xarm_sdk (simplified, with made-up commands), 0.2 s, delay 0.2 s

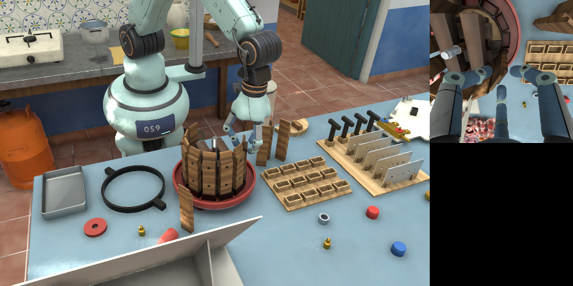R 492 155 164, -2 -4 -100, 50 87 -5, 34, tips 0 -25 146, 22 12 146, -21 13 147. Base. Camera 1129 -180 687, -75 29 -59, 36 93 1
arm.set_servo_cartesian([491.8, 155.1, 164.3, -177.2, 0.2, 150.1])
arm.set_gripper_position(201)
arm.move_thumb(0.0, -24.8, 146.3)
arm.move_index(21.5, 12.0, 146.4)
arm.move_middle(-21.5, 12.8, 146.7)
base.move(0.0, 0.0, 0.0)

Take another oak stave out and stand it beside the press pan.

arm.set_servo_cartesian([491.8, 155.1, 141.4, -177.3, 0.2, 150.1])
arm.set_gripper_position(145)
arm.move_thumb(0.0, -20.8, 146.3)
arm.move_index(17.5, 10.0, 146.4)
arm.move_middle(-17.5, 9.8, 146.7)
